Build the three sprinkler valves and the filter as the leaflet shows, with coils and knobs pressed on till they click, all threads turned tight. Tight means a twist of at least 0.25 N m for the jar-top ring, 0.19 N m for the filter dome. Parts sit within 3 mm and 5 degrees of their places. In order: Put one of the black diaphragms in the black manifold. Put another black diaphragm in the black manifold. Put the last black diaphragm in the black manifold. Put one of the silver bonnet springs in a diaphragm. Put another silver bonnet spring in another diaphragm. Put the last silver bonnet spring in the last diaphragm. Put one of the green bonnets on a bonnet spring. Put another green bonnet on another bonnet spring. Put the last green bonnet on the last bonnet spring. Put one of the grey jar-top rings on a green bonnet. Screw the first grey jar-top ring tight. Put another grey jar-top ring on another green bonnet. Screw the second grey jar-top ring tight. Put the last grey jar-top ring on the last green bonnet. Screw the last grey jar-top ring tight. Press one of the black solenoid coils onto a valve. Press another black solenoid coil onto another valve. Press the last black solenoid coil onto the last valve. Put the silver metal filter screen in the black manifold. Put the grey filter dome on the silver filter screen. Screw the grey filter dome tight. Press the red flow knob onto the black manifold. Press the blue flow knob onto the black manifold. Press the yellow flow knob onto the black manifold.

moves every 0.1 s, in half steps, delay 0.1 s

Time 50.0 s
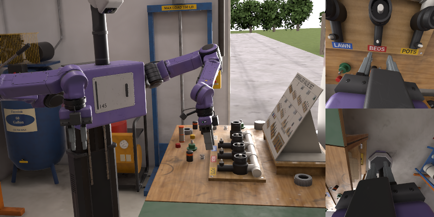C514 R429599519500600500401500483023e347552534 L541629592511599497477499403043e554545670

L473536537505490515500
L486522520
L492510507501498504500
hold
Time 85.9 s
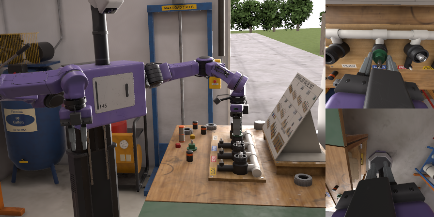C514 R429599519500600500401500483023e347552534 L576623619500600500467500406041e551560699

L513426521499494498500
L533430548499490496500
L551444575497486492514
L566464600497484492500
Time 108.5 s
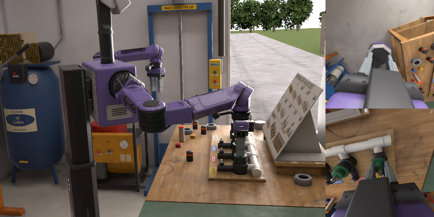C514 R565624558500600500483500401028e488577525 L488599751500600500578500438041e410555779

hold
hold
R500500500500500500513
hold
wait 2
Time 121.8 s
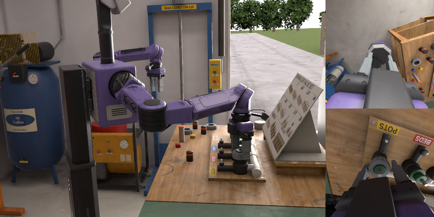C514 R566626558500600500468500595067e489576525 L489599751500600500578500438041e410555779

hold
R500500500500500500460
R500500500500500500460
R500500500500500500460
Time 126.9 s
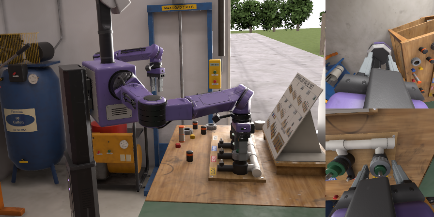C514 R566626558500600500508500400067e489573525 L489599751500600500578500438041e410554779

R500500500500370500500
R500500500500372500500
R500500500500372500500
R500500500500372500500
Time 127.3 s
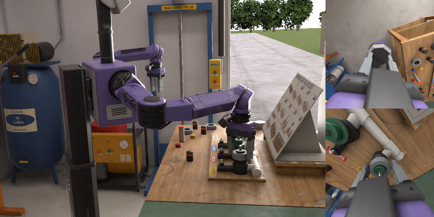C514 R566626558500600500577500437067e488573525 L488599751500600500578500438041e410555779

R500500500500370500500
R500500500500370500500
R500500500500370500500
R500500500500370500500
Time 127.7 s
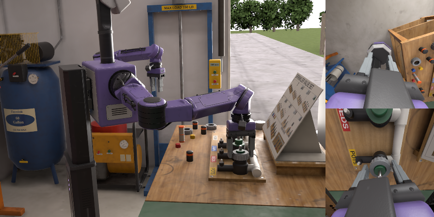C514 R566626558500600500599500512067e488574525 L489599751500600500578500438041e410555779

R500500500500372500500
R500498500502372499500
R500500500502370499500
R500500500500370500500
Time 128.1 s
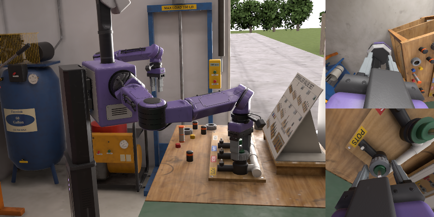C514 R566626558500600500561500579067e488575525 L489599751500600500578500438041e410555779

R500500500500380500500
R500500500500400500500
R500500500500424500500
R500500500500448500500
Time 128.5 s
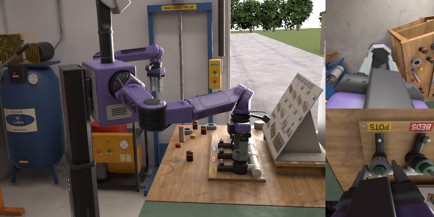C514 R566626558500600500491500600067e488576525 L489599751500600500578500438041e410555779

R500500500500470500500e498510501
R500500500500486500500
hold
hold
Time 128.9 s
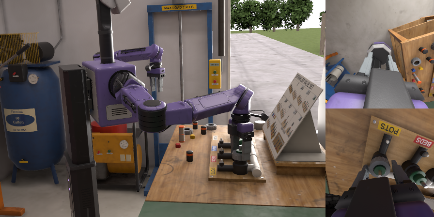C514 R566626558500600500467500594067e488577525 L488599751500600500578500438041e410555779

R498500501500500500460
R498500501500500500460
R498500501500500500460
R498500501500500500490
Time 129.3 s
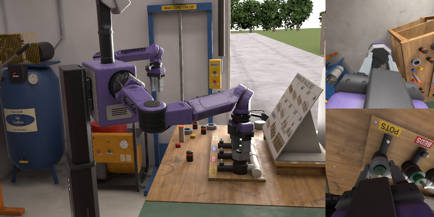C514 R566626558500600500467500594056e488577525 L489599751500600500578500438041e410555779

R498500501500524500490
R498500501500566500490
R498500501500604500500
R498500501500624500500
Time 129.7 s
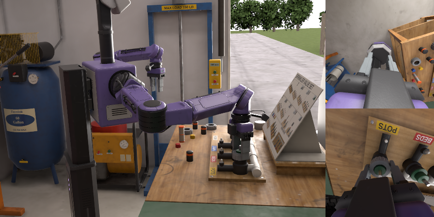C514 R566626558500600500480500598056e488577525 L489599751500600500578500438041e410555779

R498500501500628500500
R499500503500628500500
R499500503500628500500
R499500503500628500500
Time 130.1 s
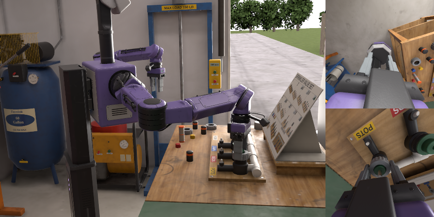C514 R566626557500600500554500584056e488575525 L489599751500600500578500438041e410555779

R499500503500628500500
R499500503500628500500
R499500503500628500500
R499500503500628500500
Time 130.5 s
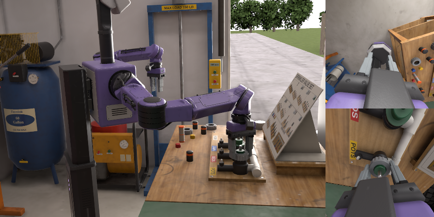C514 R566626557500600500598500520056e488574525 L489599751500600500578500438041e410555779

R501500502500626500500
R501500502500626500500
R501500502498628501500
R501500502498628501500
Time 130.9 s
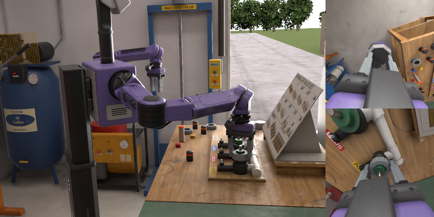C514 R566627557500600500583500445056e488573525 L488599751500600500578500438041e410555779

R501500502498628501500
R500500500500628500500
R500500500498628501500
R500500500498628501500
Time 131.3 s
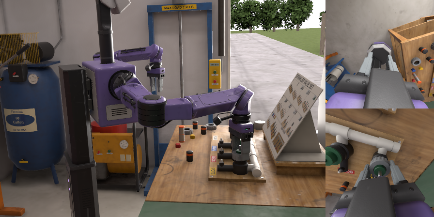C514 R565627558500600500519500402056e488572524 L488599751500600500578500438041e410555779

R500500500498628501500
R500500500498628501500
R500500500498628501500
R500500500498628501500
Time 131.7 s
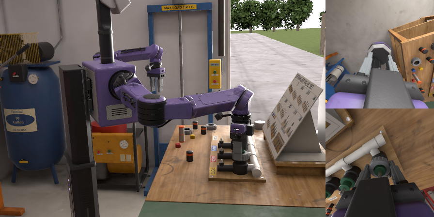C514 R565627558500600500444500417056e488571524 L488599751500600500578500438041e410555779

R500500500498604501500
R500500500499562503500
hold
hold
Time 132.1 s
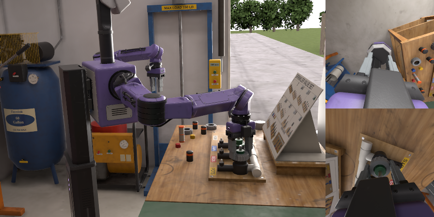C514 R566627558500600500405500468056e488571524 L488599751500600500578500438041e410555779

hold
R500500500500500500500
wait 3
R500500500500500500511
hold
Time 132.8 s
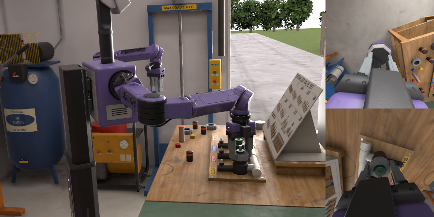C514 R566627558500600500405500470056e488571524 L488599751500600500578500438041e410555779

R500500500500496500500
R500500500500464500500
R500498500500420500500
R500498500500386500500
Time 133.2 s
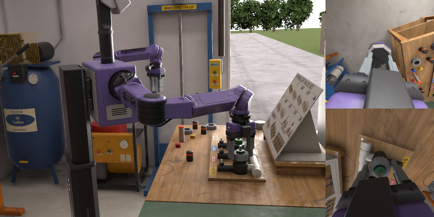C514 R566627558500600500406500465067e488571524 L489599751500600500578500438041e410555779

R500500500500374500500
R498500501500370500500
R500500500500370500500
R500500500500370500500
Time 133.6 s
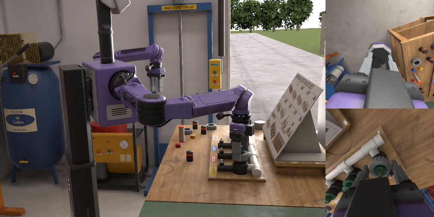C514 R566627558500600500454500411067e488571524 L489599751500600500578500438041e410555779

R500500500500370500500
R500500500500370500500
R500500500500370500500
R500500500500370500500
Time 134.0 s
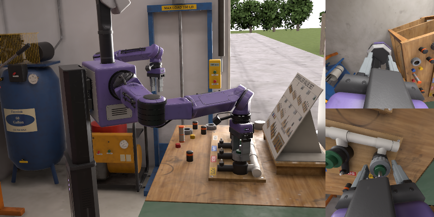C514 R566627558500600500532500405067e488572524 L489599751500600500578500438041e410555779

R500500500500370500500
R500500500500370500500
R498500501500370500500
R500500500500370500500
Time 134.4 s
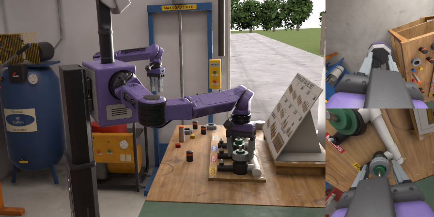C514 R566627558500600500591500458067e488572525 L489599751500600500578500438041e410555779

R500500500500370500500
R500500500500370500500
R500500500500370500500
R500498500502370499500
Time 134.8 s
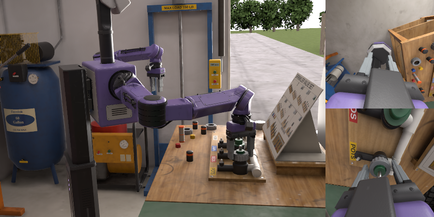C514 R566627558499600500593501536067e489573525 L488599751500600500578500438041e410555779

R500500500502370499500
R498500501502370499500
R500500500499372498500
R500500500499386498500
